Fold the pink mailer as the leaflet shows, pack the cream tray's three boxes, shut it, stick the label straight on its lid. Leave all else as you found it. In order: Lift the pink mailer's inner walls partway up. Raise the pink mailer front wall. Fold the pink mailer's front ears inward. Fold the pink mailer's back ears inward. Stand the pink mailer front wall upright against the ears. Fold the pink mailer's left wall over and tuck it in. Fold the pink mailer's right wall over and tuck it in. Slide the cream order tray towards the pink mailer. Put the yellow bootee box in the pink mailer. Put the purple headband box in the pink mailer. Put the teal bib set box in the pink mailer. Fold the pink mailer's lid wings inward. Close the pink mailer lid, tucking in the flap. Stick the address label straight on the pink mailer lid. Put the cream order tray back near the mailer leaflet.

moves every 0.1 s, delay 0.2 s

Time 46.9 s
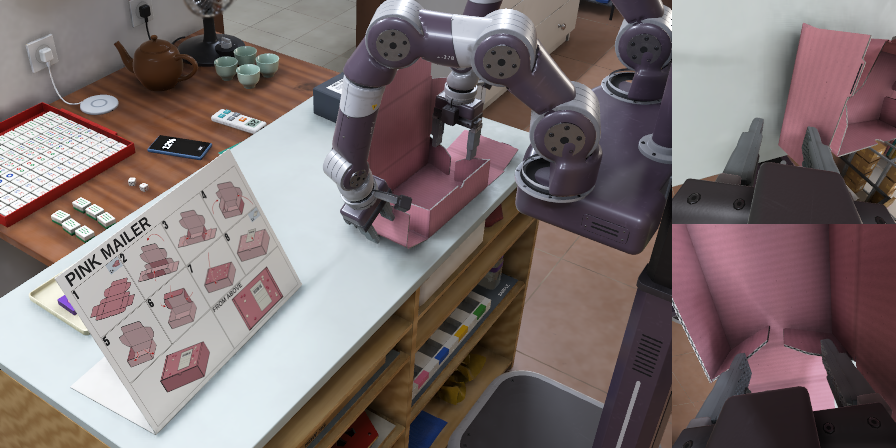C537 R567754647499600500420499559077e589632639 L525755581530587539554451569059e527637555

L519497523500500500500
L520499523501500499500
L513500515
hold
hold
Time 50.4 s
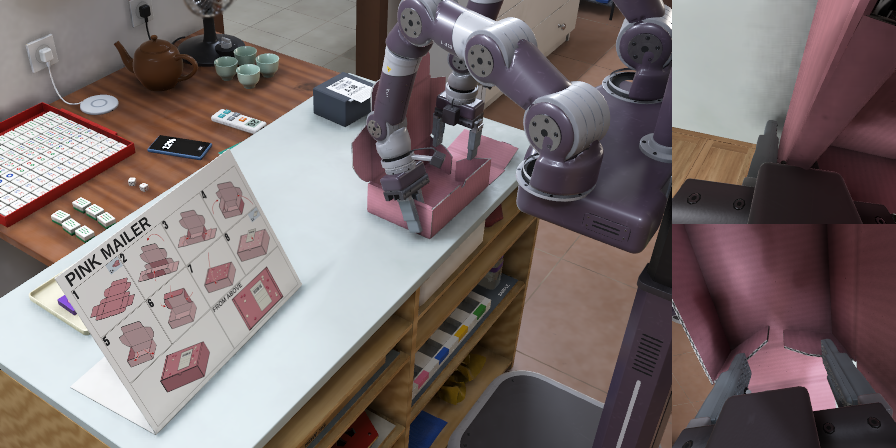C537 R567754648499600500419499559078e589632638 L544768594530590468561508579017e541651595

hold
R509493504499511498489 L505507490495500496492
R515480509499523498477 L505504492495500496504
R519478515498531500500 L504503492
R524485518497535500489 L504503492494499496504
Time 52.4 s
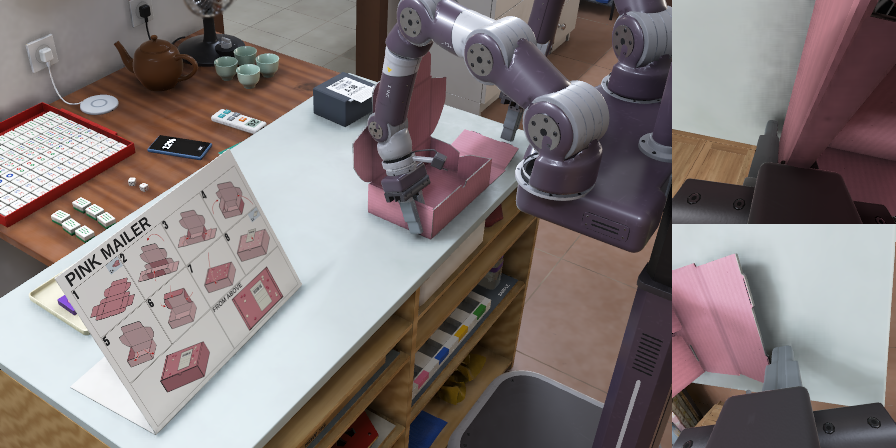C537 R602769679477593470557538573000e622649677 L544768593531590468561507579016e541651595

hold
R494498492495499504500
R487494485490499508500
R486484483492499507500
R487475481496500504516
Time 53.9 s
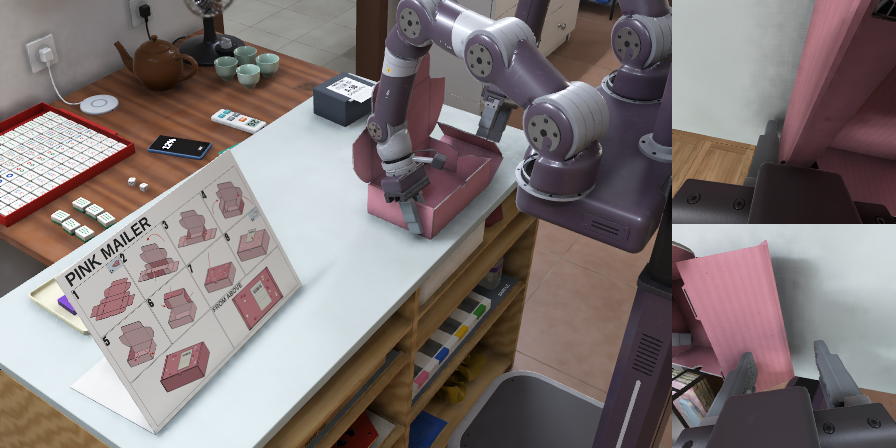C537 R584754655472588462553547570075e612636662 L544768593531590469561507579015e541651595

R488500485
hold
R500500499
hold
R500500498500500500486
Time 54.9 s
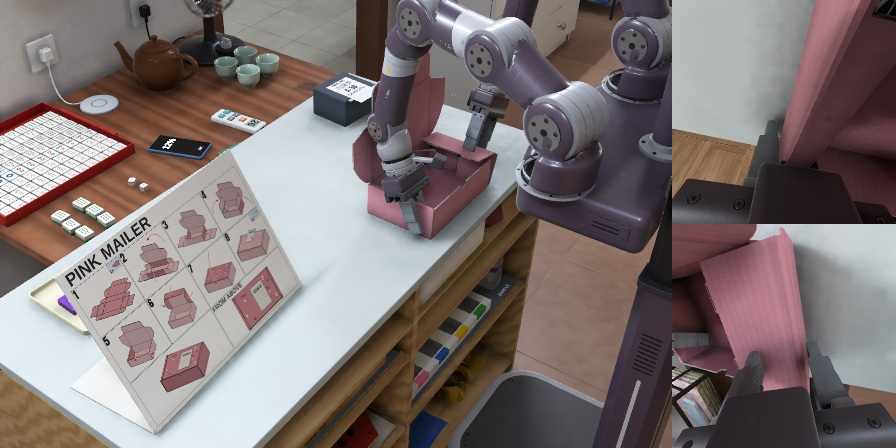C537 R575754643474589463554545571047e604635653 L544768593531590469561507579016e541651595

R499512493504495480496
R503517494501496478500
R505519492499496478494
R508518493499496478500
R511519492500497478493
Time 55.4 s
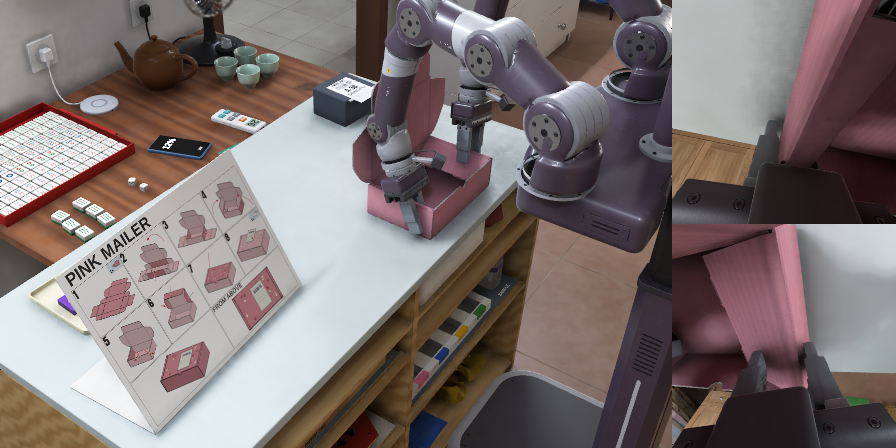C537 R575758641506596472559519578039e586637648 L544768593531590469561507579015e541651594

R513518493501499480500
R513516495502500483490
R512509500502500488485
R511507503501500493490
R511507504501499495490
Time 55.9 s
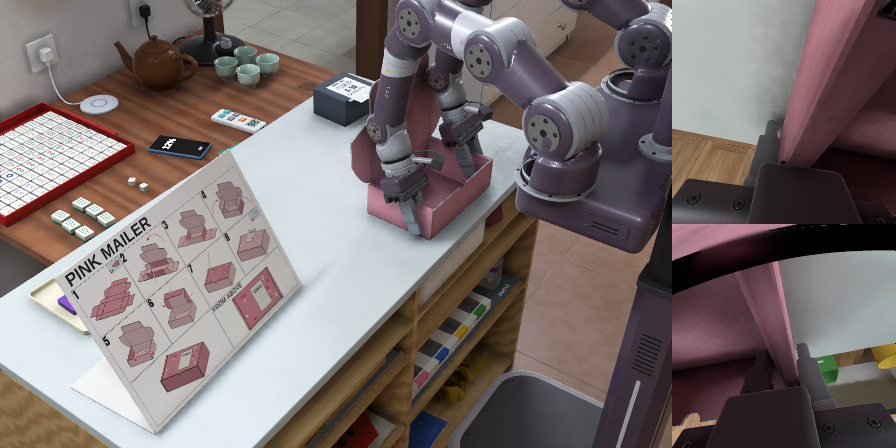C537 R579764640539589476560495580029e578648645 L544768592531590468561506579015e541651594

R510507503502499495490
R512510502502499495490
R513514501503499495490
R515519499
R514520497
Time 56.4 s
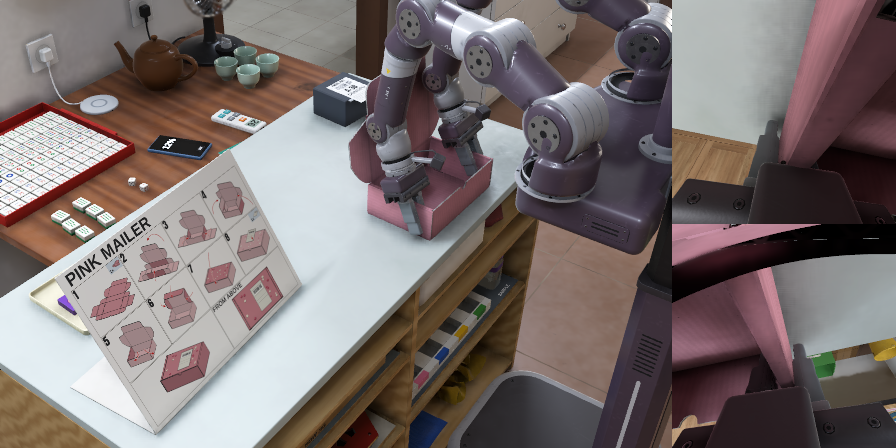C537 R581765641541588475560495580016e579649646 L544768592531589468561507579015e541651595

R512515498501499497497
R513512497500500496496
R513511497
hold
hold
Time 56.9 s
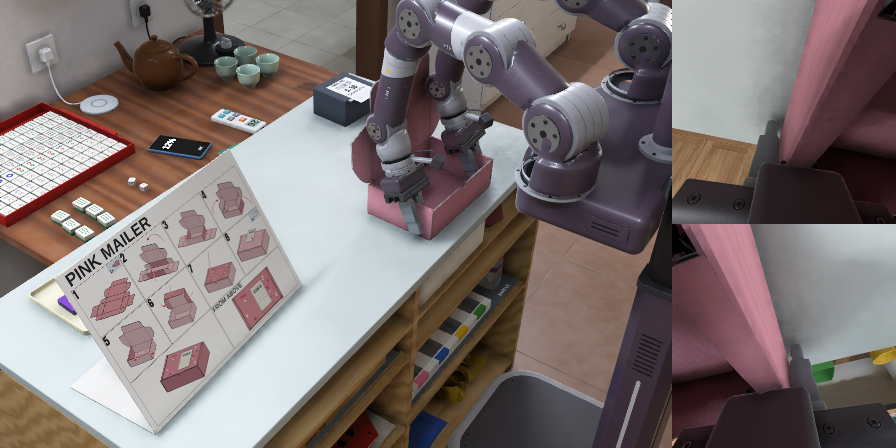C537 R581768641539589478560493580017e578650646 L544768592531589468561507579015e541651595

hold
R513512497
R513513497
hold
hold
R513512496498500494500
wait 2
R507501494498500494514
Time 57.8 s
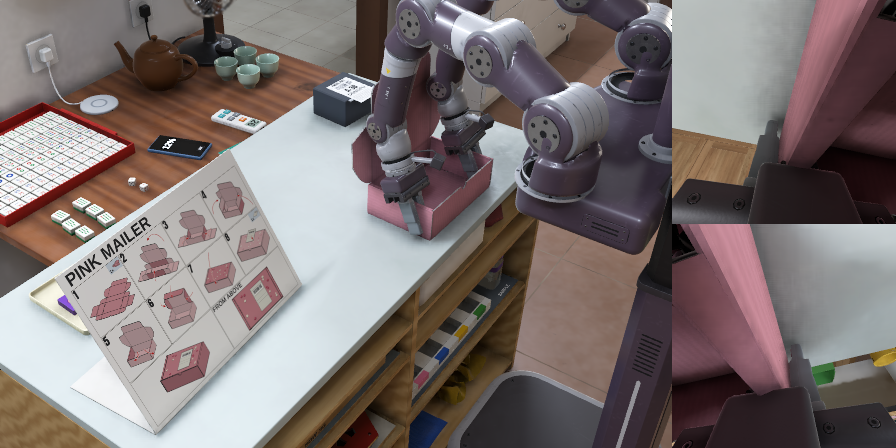C537 R581768641539590479560493580016e578650646 L544768592531589468561506579015e541651595

R502492493498501494510
R500492494
hold
hold
hold
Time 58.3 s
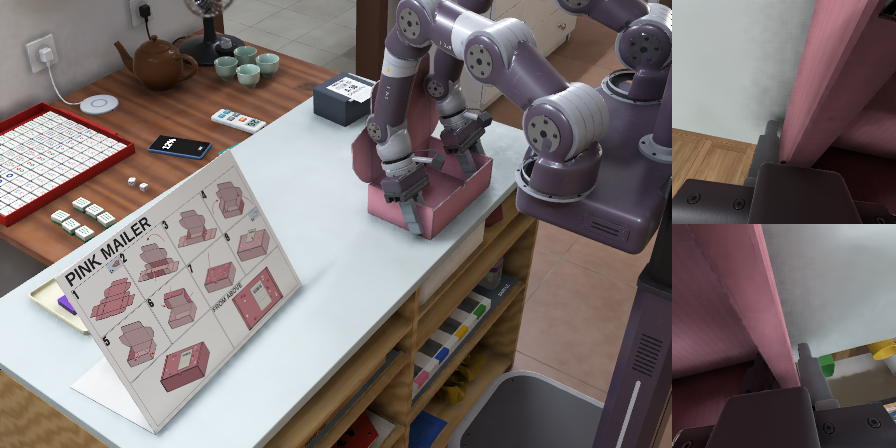C537 R582766640542588477560492579028e578650644 L544768593532589468561506579015e541651594

hold
R500499500500500499490
R500499503
R500498505501499499490
R500498504
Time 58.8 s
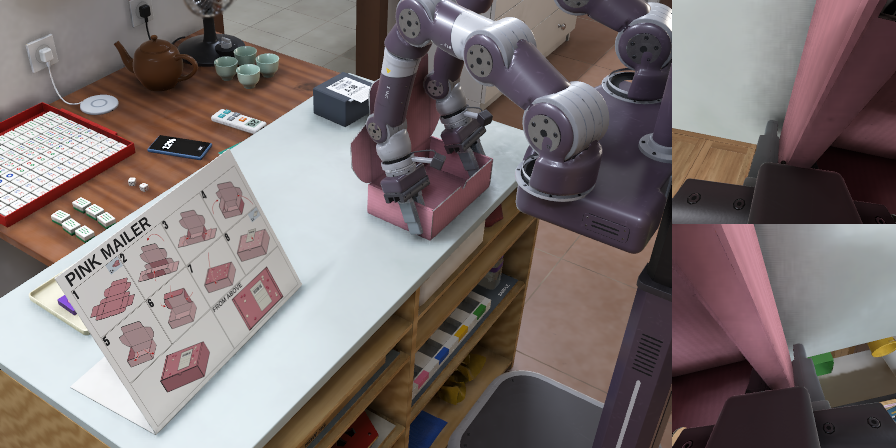C537 R582766641542587476560493579016e578650645 L544768593532589469561506579015e541651594

R499499502
hold
R500499500501500499495
R502502500501500499504
R504506500501500499508
R507512498
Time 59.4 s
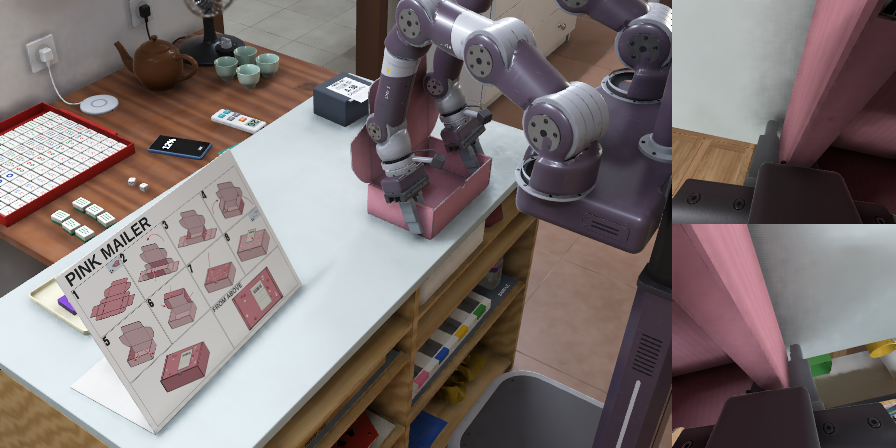C537 R582766641543587476560493580015e578650646 L544768593532589469560507580015e541651594

R510516497
R510513497
hold
R510510496
hold
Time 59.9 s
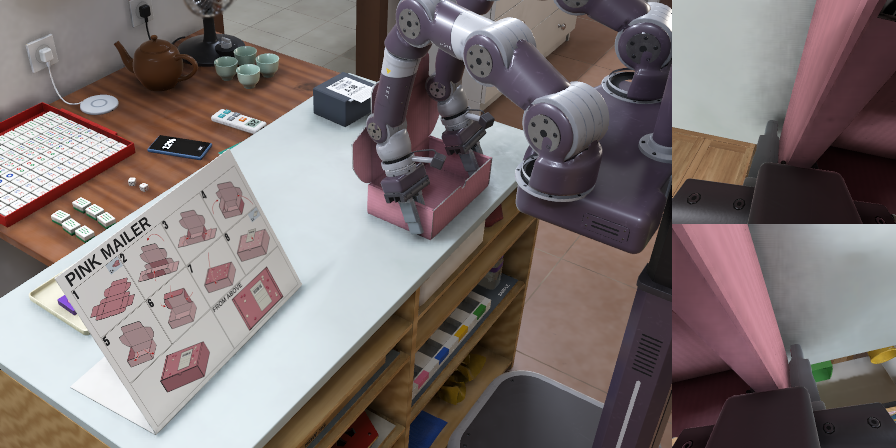C537 R582768641540589478559493580016e578651646 L544768593532589469560507580015e541651595

hold
hold
R509504497498501495514 L502501496495502498515
R508499497 L502499496
R507497497 L503496496
R504494498499500499500 L502492498498501499503
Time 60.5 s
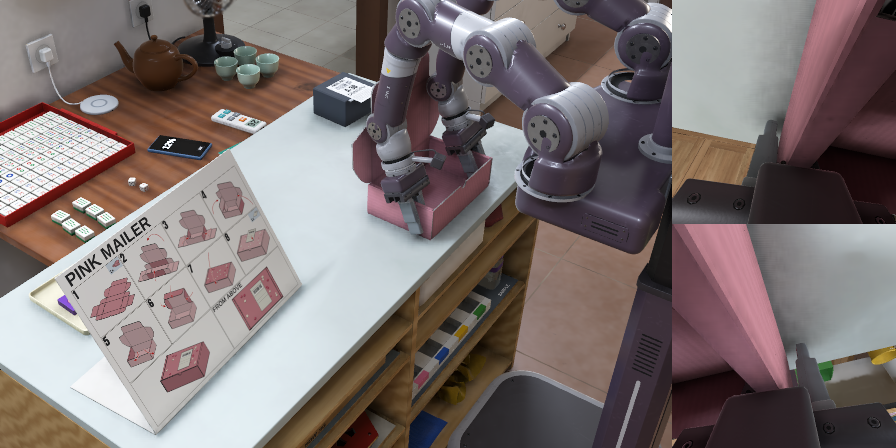C537 R583768641541589478560492580030e578650645 L544768593532589467561507579030e541651595

R493482501503500511500 L497478505510500506500
R483467504508500523510 L491463510522500515506
R488458505515500527500 L488455502525500522500
R497457509518500525504 L485457489520498523500
R501464525512500516500 L472470475512495516500
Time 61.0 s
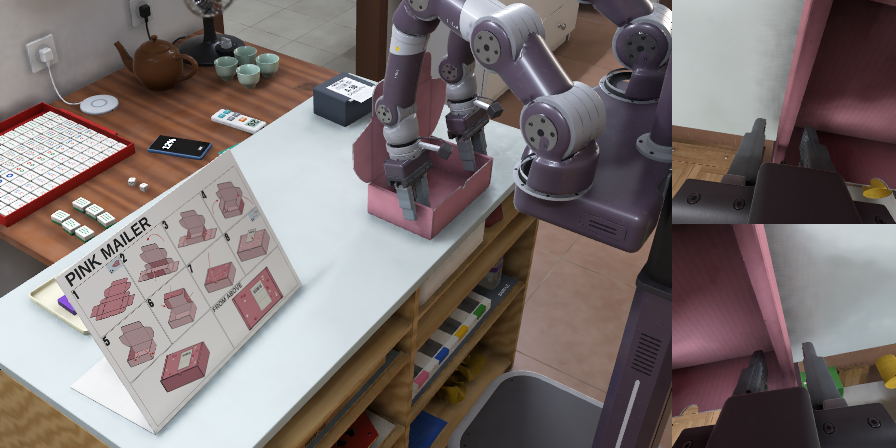C537 R578753643511599493561500579044e586631641 L540751594508599494560500580039e546630587

R501475539505500506500 L456486466505492507495
R499488532502500501500 L444496465502491503500
L439499469501489502500
L437501481503482504500
L435502496505474507500
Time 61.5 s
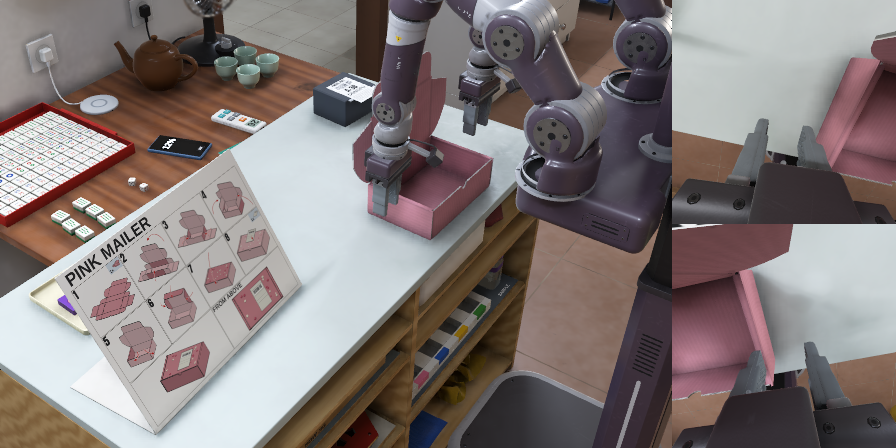C537 R578744655500600500560500580044e597620644 L515745578496600504545499589034e538621567

L434503511505471508500
L435505521505470508500
L435506525506470508500
R501500501 L436506524506470509500
L443507517506468509500
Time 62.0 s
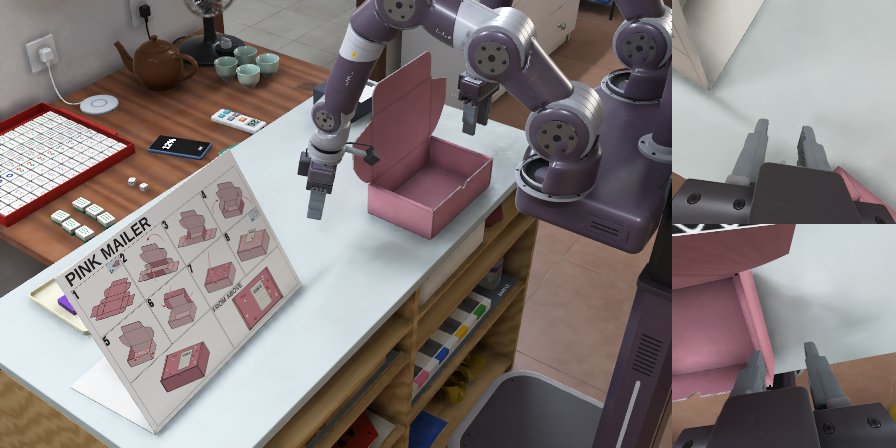C537 R578744655500600500561500580044e597620644 L483747584481598507499493600034e528632565

L451509510507466509497
L457511505507465510500
L460512502507464511497
L463512499507464510500
L466511498507466510500
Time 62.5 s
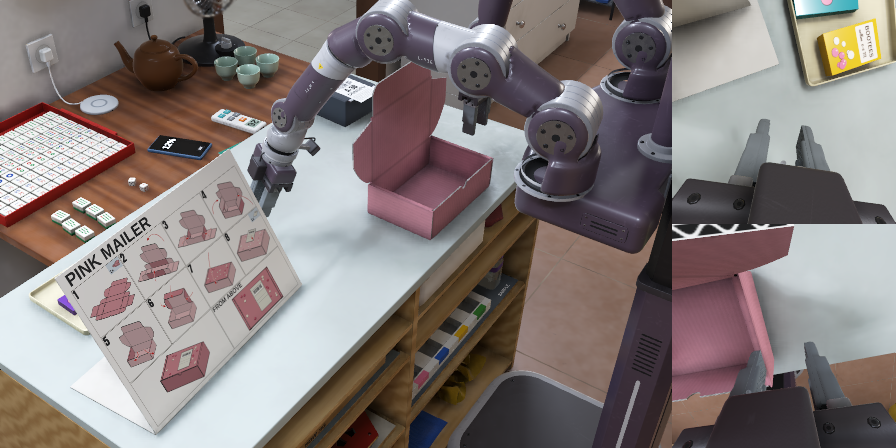C537 R578744655500600500560500580044e597620644 L457753589463593500443478579030e522649569

L479507498504478507500
hold
L499500499
hold
hold
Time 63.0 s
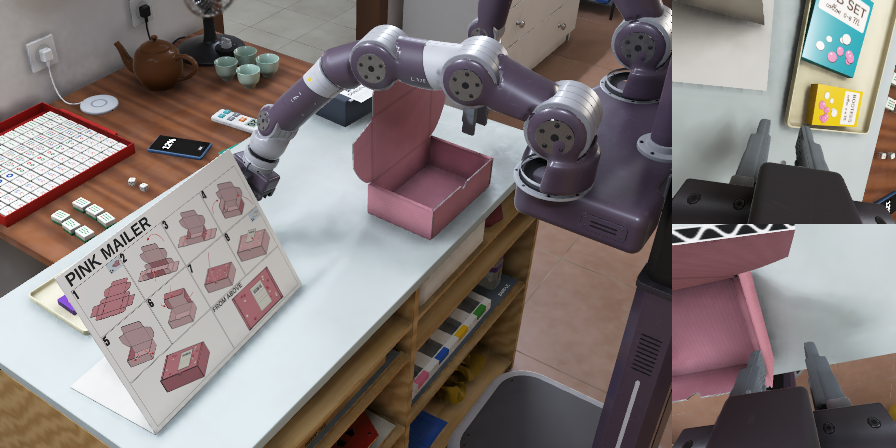C537 R578744655500600500561500580044e597620644 L447756588456589492424467556030e521659571

hold
hold
R501500500
L502499498
hold
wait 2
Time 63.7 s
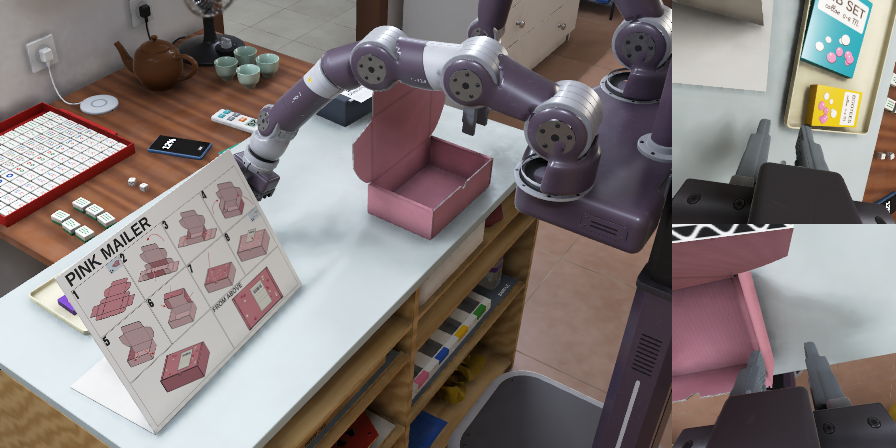C537 R578744655500600500561500580044e597620644 L448756588456589492424467556030e521659570

L491509497500500500497
L482519495500500500495
L483523494
L487519496500500501497
L491515497
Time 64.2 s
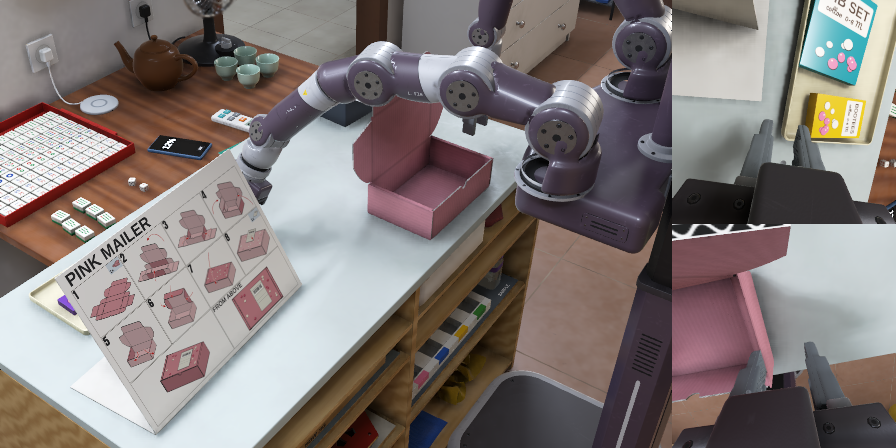C537 R578744655500600500561500580044e597620644 L442763586456590492423468556025e519670569

L494512498500500500485
L496508499
R501500500 L499506499
L500504499
hold
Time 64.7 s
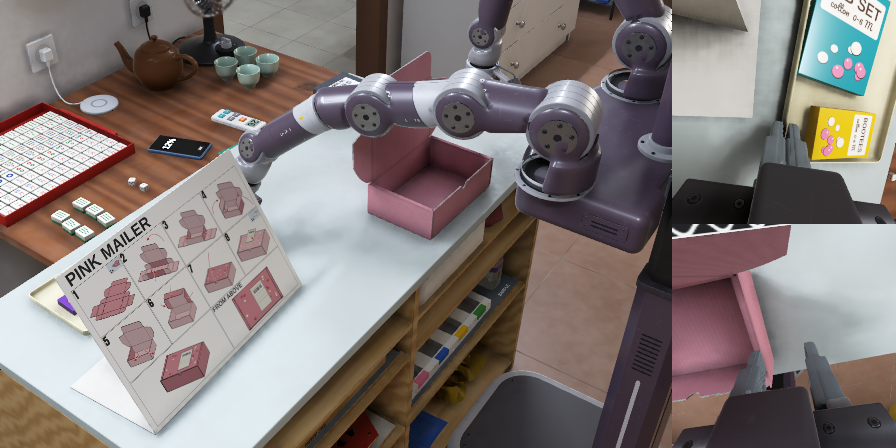C537 R578744655500600500561500580044e597620644 L438768585456589492424468556005e518681568

hold
L508501508502502499500
L516500517504504498500
L524500523504508496500
L529500525502512493500
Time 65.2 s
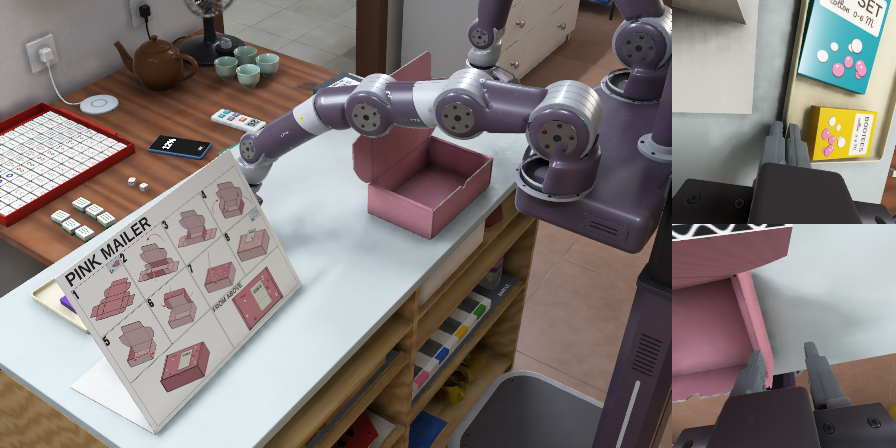C537 R578744655500600500560499580044e597620644 L442769590458590497425467558006e519678569

L535500520499518490500
L539501510497522488500
L537501500495525488500
L532501492494526489500
L529501488494527491500
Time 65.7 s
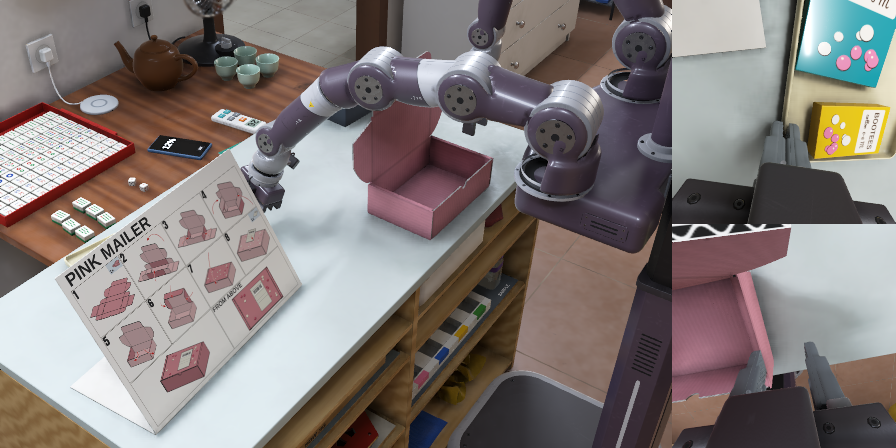C537 R578744655500600500561500580044e597620644 L458769597474596505444481580005e520667572

L526501486495527492500
L517500490497518495500
hold
hold
hold
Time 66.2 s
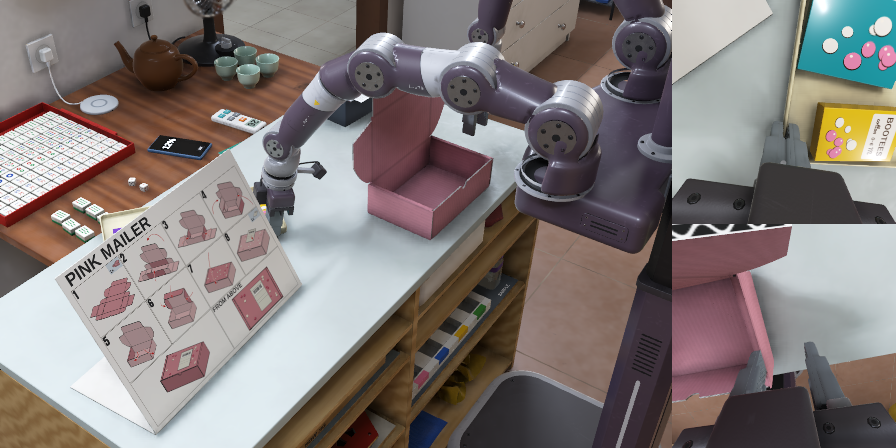C537 R578744655500600500561500580044e597620644 L468769593486599505473491596005e520662570

L512500491497511497495
L523501483495521495500
L528501478495524494500
L530501475496523494500
L531501474497521494500
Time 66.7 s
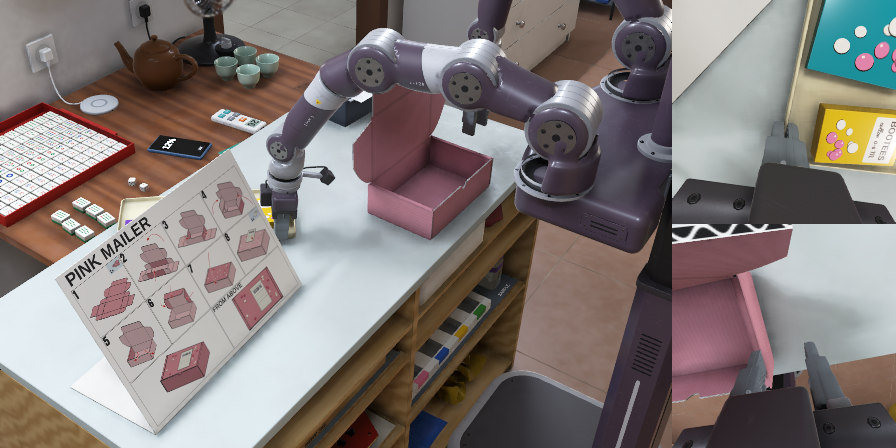C537 R578744655500600500561500580044e597620644 L475769587492600503496497600003e520658568

L531501473497518493500
L533501471497516493500
Re501500500 L533501469497515494500e497488490
L534501468498514494500
L534501466498512494500
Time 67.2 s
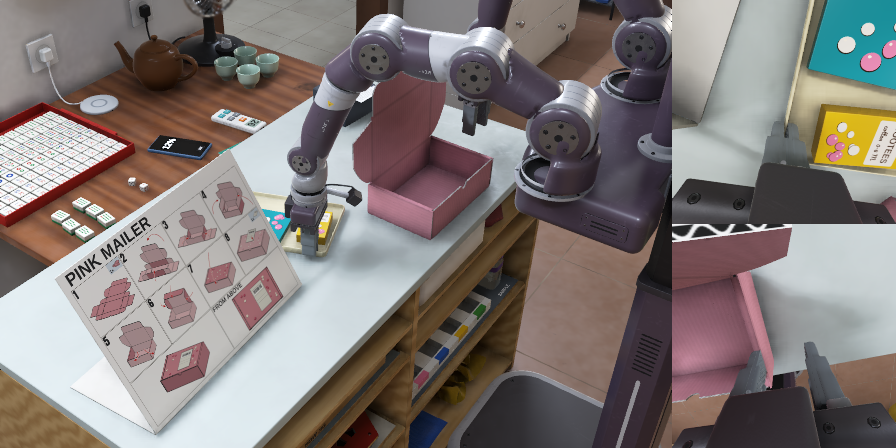C537 R578744655500600500561500580044e597620644 L491769573501600500530500595003e520649563

L534501465498510493500
L534501465498509493500
L534501465499508493500
L534501464500507492500
L533501463500506492500
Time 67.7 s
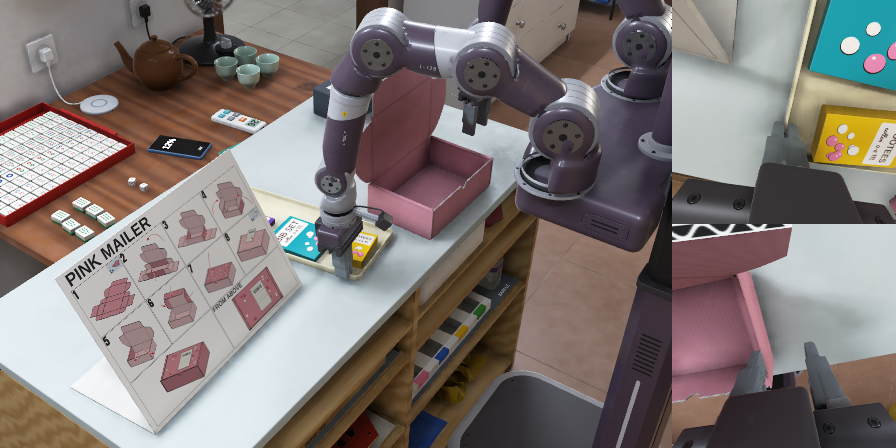C537 R578744655500600500561500580044e597620644 L510769554510600499549496587003e520644553

L532501464500505492500
L526500470501503493500
L520501478501502494500
L512501488
L506501496499500497517
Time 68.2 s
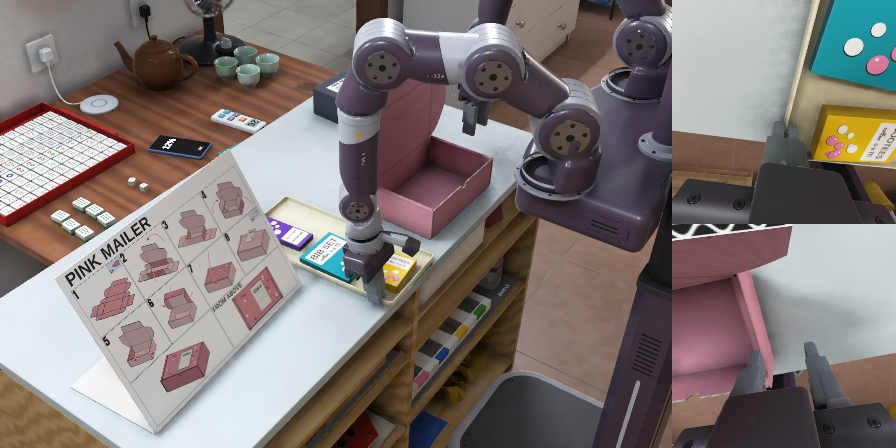C537 R578744655500600500561500580044e597620644 L522769540518598500555490583003e519643540

L502500499
hold
hold
hold
hold
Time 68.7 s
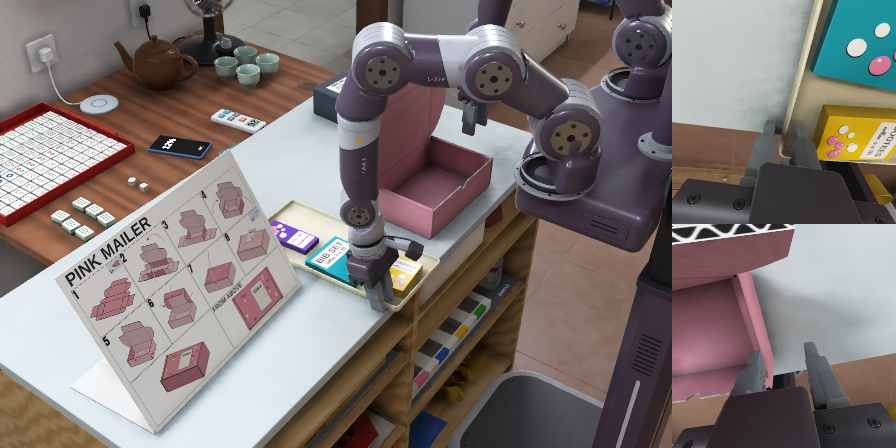C537 R578744655500600500560500580044e597620644 L523769539521598499554489583020e519644539

hold
L499482504501506501509
L499466507502513502519
L502471510503523503500
L507485512503532503511
L509493514504536504500
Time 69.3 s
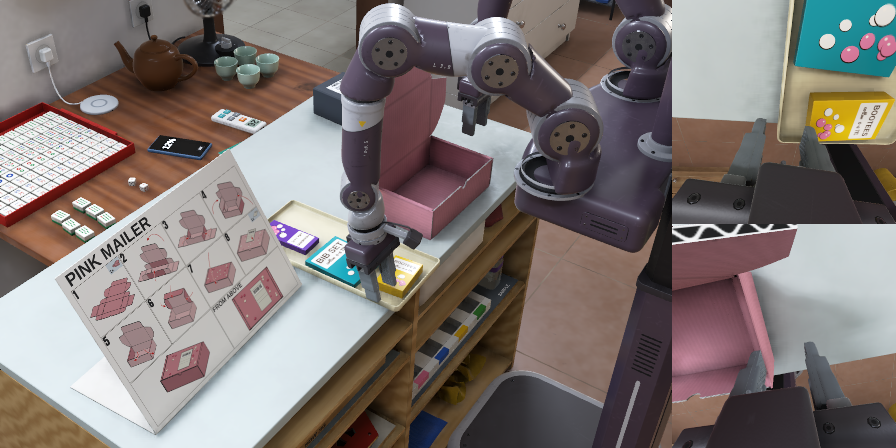C537 R578744655500600500560499580044e597620644 L523760541518598498570489571039e523634542

L509495515504537504511
L509495515504537504500
L510494514504536504511
L511494515504536504500
L511495515504536504510
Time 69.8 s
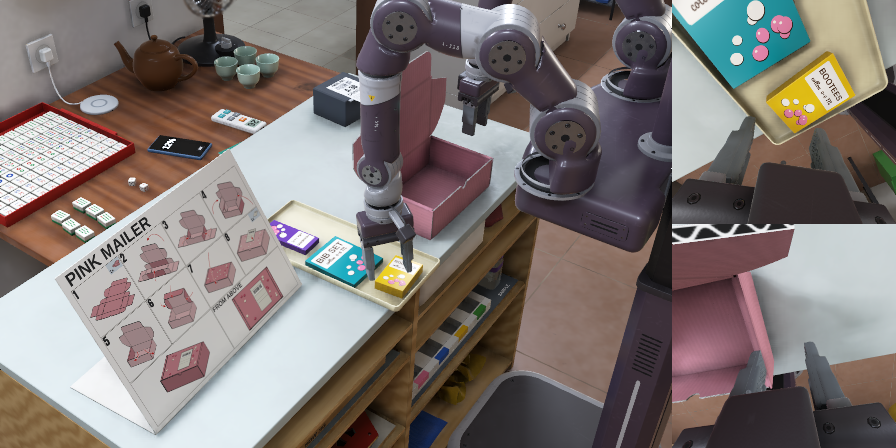C537 R578744655500600500560499580044e597620644 L527757549508600496599492509072e529630550

L510495515504536504500
L510495514504534504500
L507497509503521502500
L503499503501507500500
hold
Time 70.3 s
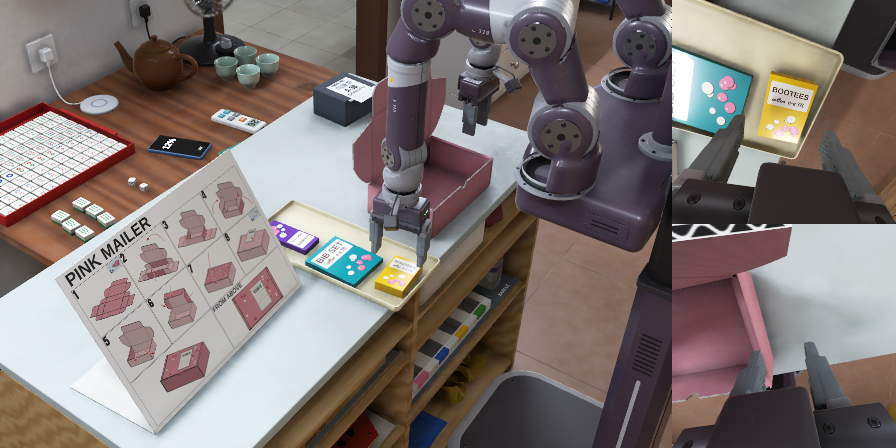C537 R578744655500600500561500580044e597620644 L531754557500600500587500451082e540628554

hold
L502517499
L504532500
L504531500
L502520500
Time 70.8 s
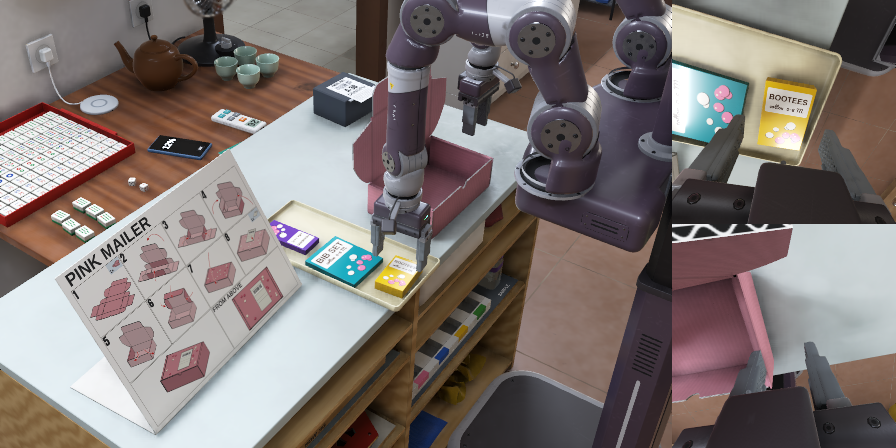C537 R578744655500600500561500580044e597620644 L532762557501600500587499451082e539635554

L501510500
hold
hold
L501500500500500501474
hold
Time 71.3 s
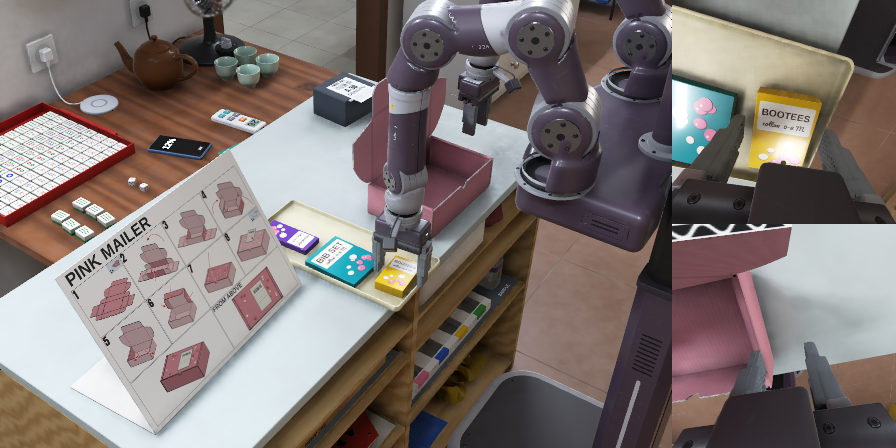C537 R578744655500600500561500580044e597620644 L532767557501600500587499451082e540641554

L500500500
hold
hold
hold
L498477503501497500500
L496456507501492500500
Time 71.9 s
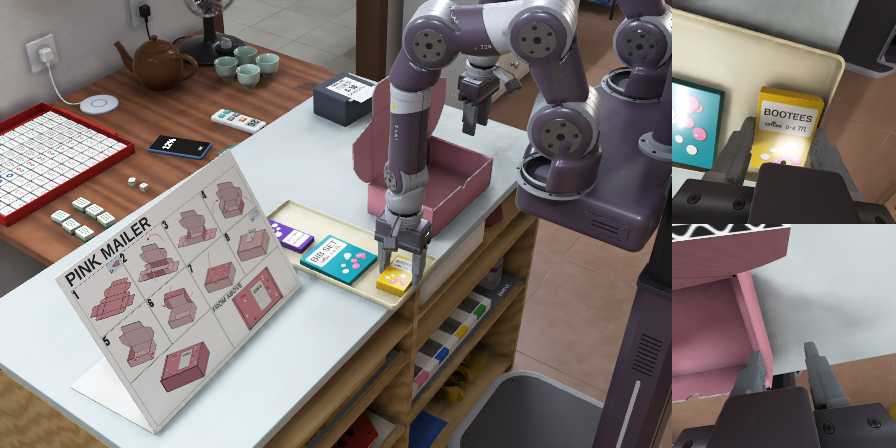C537 R578744655500600500561500580044e597620644 L532767557500600500587499451059e540641554

L496461511500480500500
L495477514500469500500
L493485517500463500500
L492489518500463499500
L494492516501470499500
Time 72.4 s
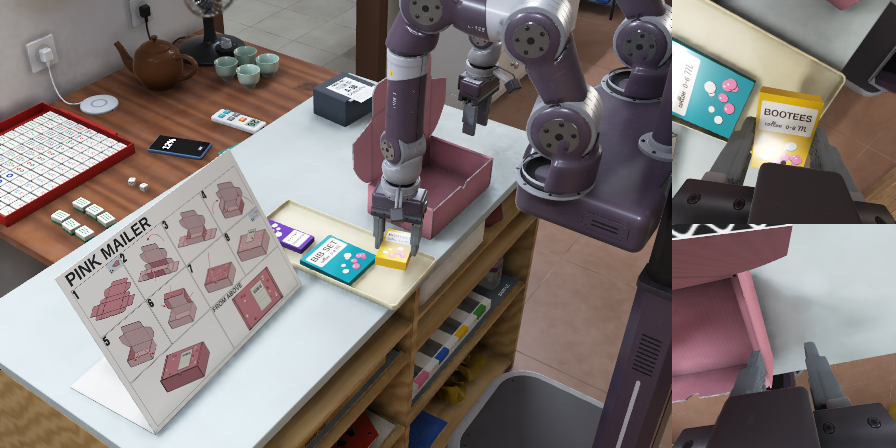C537 R578744655500600500560500580044e597620644 L528751563499600500600501491059e538625560

L496495512501478500500
L497495509500482500500
L497494508500482500500
L498493512501476500500
L497492518501468500500
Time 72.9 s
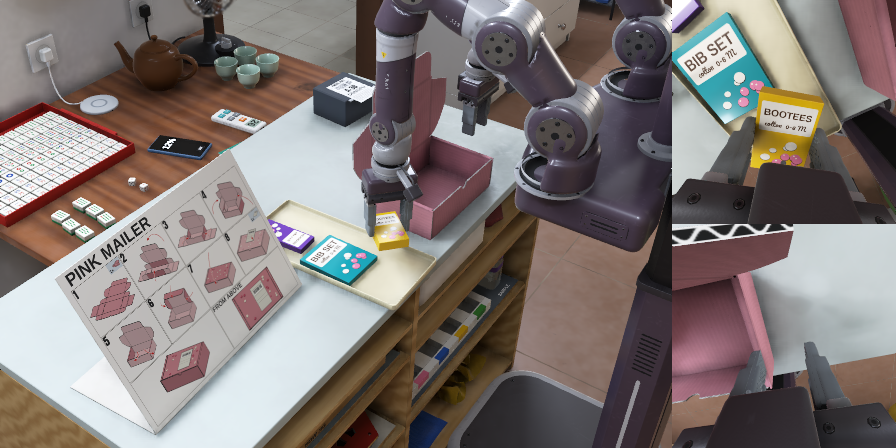C537 R578744655500600500561500580044e597620644 L525748570500600500594500535059e535622566

L499492523501465500500
L502492526501467500500
L512493536500479500500
L524494550500492500500
L534497555
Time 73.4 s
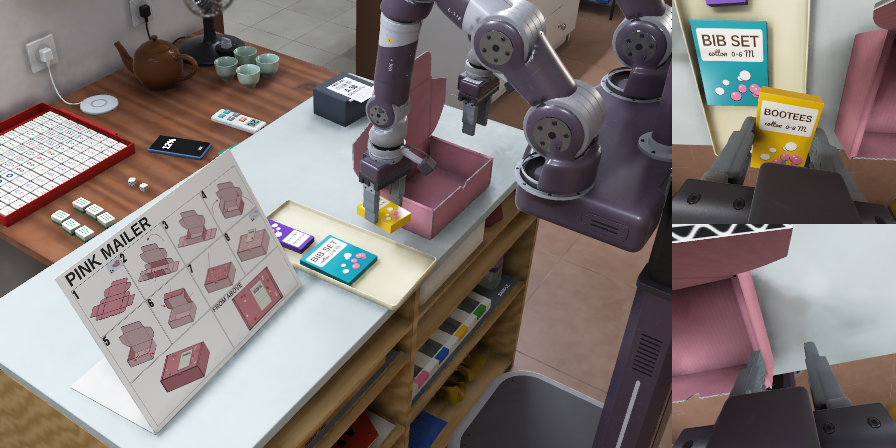C537 R578744655500600500561499580044e597620644 L525745581500600500563500578059e541619573

L539499556
L540500554
L541500554
L541500553
L539500552
